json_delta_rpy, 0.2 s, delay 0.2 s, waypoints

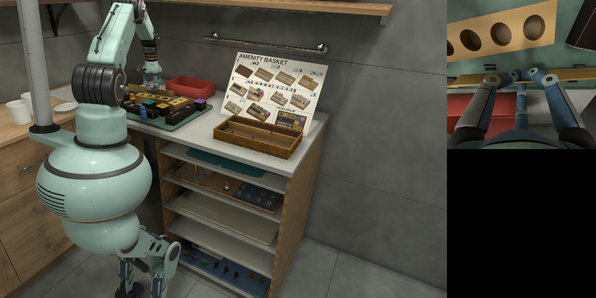R 539 293 884, -1 0 -100, 53 85 -1, 1, tips 0 -7 147, 7 3 146, -10 6 147. Base. Camera -613 -717 1390, 77 40 -50, 47 -88 2

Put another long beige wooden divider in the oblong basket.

{"arm": {"position": {"x": -0.2, "y": -0.1, "z": 17.9}, "rotation": {"roll": 0.0, "pitch": 0.1, "yaw": 0.0}, "grip": 0.00, "thumb": {"thumb_x": 0.0, "thumb_y": 7.8, "thumb_z": -3.8}, "index": {"index_x": -8.8, "index_y": -4.7, "index_z": -4.9}, "middle": {"middle_x": 10.6, "middle_y": -6.9, "middle_z": -5.8}}}
